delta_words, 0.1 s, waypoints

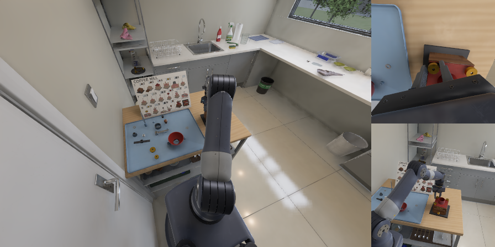R 163 646 692, 1 100 -1, 79 0 62, 33. Base. Camera 748, 0 76 64, 100 0 0

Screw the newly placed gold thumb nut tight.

R right 0 tipnear 1 ccw 26 B500500500
